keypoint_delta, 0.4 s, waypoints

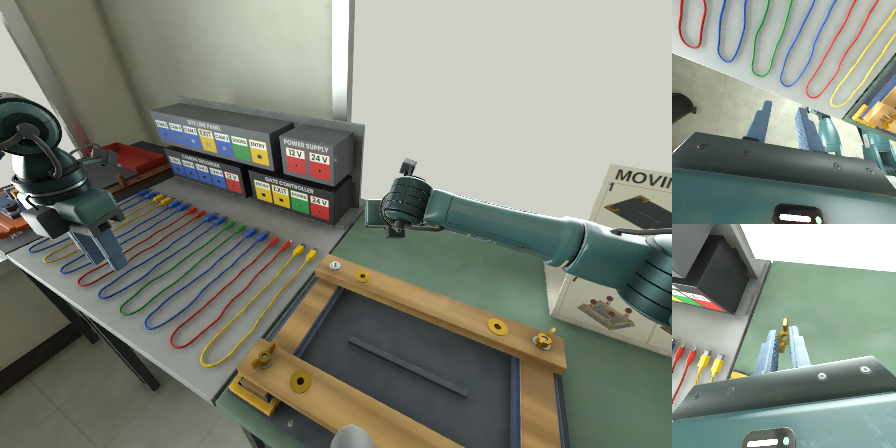R 114 368 503, 3 70 71, 100 -1 -3, 16. L -361 306 320, 0 100 0, 95 0 -30, 34. Base. Camera 471, 0 60 80, 100 0 0

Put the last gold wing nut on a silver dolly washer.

R426500421484500494452500502 L499500502501500498501501498 B500500500
